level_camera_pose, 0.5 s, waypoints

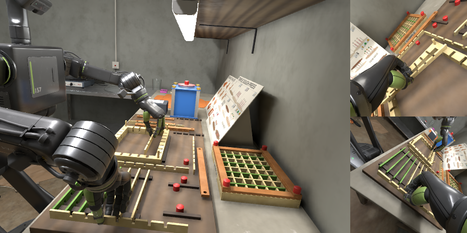R -129 329 366, 0 100 0, -5 0 100, 0, tips 15 38 124, 21 54 126, 4 53 124, -13 50 122, -28 50 109. L -65 314 802, 1 100 3, -96 1 28, 0, tips 15 -39 124, 21 -55 125, 4 -53 125, -12 -50 122, -28 -51 109. Base. Camera 1232, 2 28 96, 100 -7 0
R468582341500600500495500600000t500500500i500500500m500500500r500500500l500500500 L484579450501600503404501528000t500500500i500500500m500500500r500500500l500500500 B500500500

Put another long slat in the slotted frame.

Rt501512496i499492497m500499499r501498499l501500500 L485581450501600503403500525000t499491497i499507498m500502499r501502499
